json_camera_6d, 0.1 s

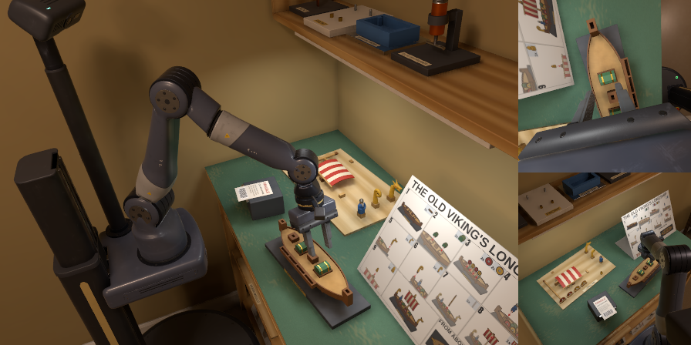R 153 188 1066, 22 91 36, -88 35 -33, 40. Base. Camera 891, -12 -82 -56
{"arm": {"position": [0.153, 0.188, 1.066], "rotation": [0.420, 0.239, -0.875, -0.879, 0.346, -0.328], "gripper": 0.040}, "base": [0.000, 0.000, 0.000]}

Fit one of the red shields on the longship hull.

{"arm": {"position": [0.150, 0.157, 1.105], "rotation": [0.416, 0.253, -0.874, -0.883, 0.343, -0.320], "gripper": 0.033}, "base": [0.000, 0.000, 0.000]}
